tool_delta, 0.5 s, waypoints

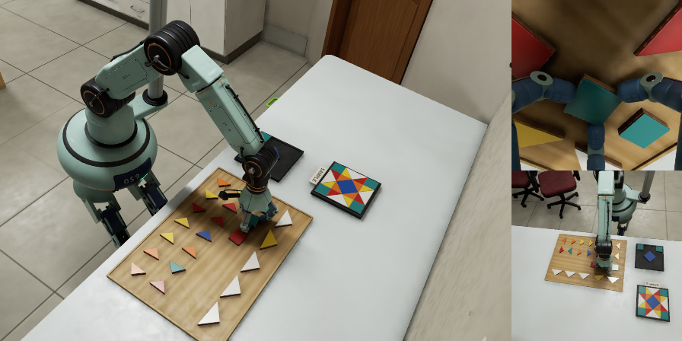R 70 1021 782, -1 100 0, 41 0 91, 42, tips 0 -29 133, 25 14 132, -26 14 132. Base. Camera 1036, 6 72 69, 100 -8 0

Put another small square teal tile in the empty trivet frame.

R504564474500500505485t500505498i491496496m510496495 B500500500
